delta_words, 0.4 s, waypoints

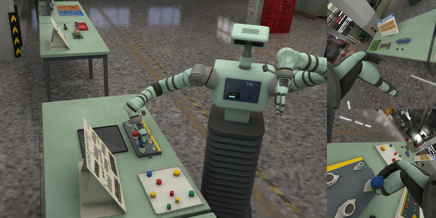R -73 987 1564, 0 100 -1, 55 -1 -83, 27, tips 13 16 105, 19 55 106, 3 56 105. L 481 572 1211, 0 100 0, 20 0 98, 81, tips 13 10 103, 18 -89 104, 3 -90 105. Base. Camera 1056, 2 44 90, 100 -4 0

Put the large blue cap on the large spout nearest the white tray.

R right 2 down 8 near 3 tipleft 1 close 15t501514497i499491497m500494498 L right 0 B500500500
